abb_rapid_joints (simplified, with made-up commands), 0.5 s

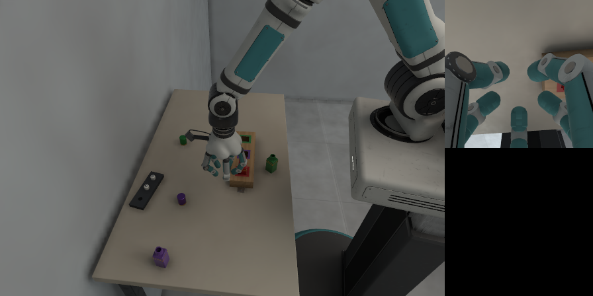R joints -14 29 120 -1 31 154, 494 110 132, 0 -1 -100, -75 -66 0, 40, tips 0 -29 146, 26 -9 146, 17 22 147, -16 23 146, -27 -8 147. Torso joints 804. Base. Camera 322 670 771, 22 -69 -68, -96 -29 -2
MoveAbsJ [-14.3,28.9,120.2,-0.7,30.9,153.9], v10, fine, tool0;
g_MoveTo 40.4;
Set_thumb [0.0,-28.5,146.3];
Set_index [26.4,-9.2,146.3];
Set_middle [16.9,22.5,146.6];
Set_ring [-16.2,22.7,146.4];
Set_little [-26.7,-8.3,146.7];
Set_torso [804.0];
Set_base [0.0,0.0,0.0];

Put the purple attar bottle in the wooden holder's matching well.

MoveAbsJ [-24.9,37.8,104.7,0.1,37.3,149.8], v300, fine, tool0;
Set_thumb [0.0,-28.6,146.2];
Set_index [26.7,-9.7,146.4];
Set_middle [17.3,22.8,146.7];
Set_ring [-16.5,22.9,146.7];
Set_little [-26.6,-8.2,146.8];
